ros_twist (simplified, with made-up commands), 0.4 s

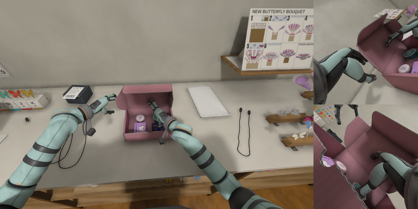R 555 -22 893, 60 34 -72, 62 37 69, 81, tips 13 -30 89, 18 110 90, 4 109 91. L 553 158 968, 50 -41 -76, -59 48 -65, 44, tips 13 -11 104, 17 -68 105, 3 -67 105. Base. Camera 144 -5 1369, 71 -6 -70, -7 -100 1

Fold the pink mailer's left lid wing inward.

right_twist: {linear: {x: 0.000, y: 0.000, z: 0.000}, angular: {x: 0.00, y: 0.00, z: 0.00}}
right_gripper: {position: 0.081}
right_thumb: {thumb_x: 0.001, thumb_y: -0.005, thumb_z: -0.002}
right_index: {index_x: 0.000, index_y: 0.000, index_z: 0.000}
right_middle: {middle_x: 0.000, middle_y: 0.003, middle_z: -0.002}
left_twist: {linear: {x: -0.014, y: -0.095, z: -0.018}, angular: {x: -0.22, y: -0.29, z: 0.24}}
left_gripper: {position: 0.044}
left_thumb: {thumb_x: 0.000, thumb_y: 0.000, thumb_z: 0.000}
left_index: {index_x: 0.000, index_y: 0.002, index_z: 0.003}
left_middle: {middle_x: 0.000, middle_y: 0.000, middle_z: 0.000}
cmd_vel: {linear: {x: 0.000, y: 0.000}, angular: {z: 0.000}}
